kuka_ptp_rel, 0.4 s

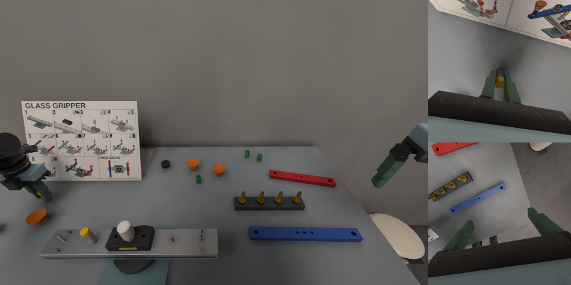R joints 145 74 -102 116 -75 102 -126, 402 -384 263, 0 1 -100, -21 -98 -1, 110. L joints 107 58 -99 52 97 -76 -6, 550 579 35, 0 -1 -100, 2 -100 1, 17. Torso joints 429. Base. Camera 188 0 532, 79 0 -61, 0 -100 0

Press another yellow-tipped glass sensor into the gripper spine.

R: PTP_REL {A1 -2.76, A2 -2.40, A3 -1.08, A4 -2.55, A5 -2.00, A6 -3.19, A7 6.62}
R: GRIP(70.0)
L: PTP_REL {A1 2.81, A2 2.71, A3 0.41, A4 6.93, A5 -1.78, A6 -2.46, A7 3.42}
L: GRIP(0.0)
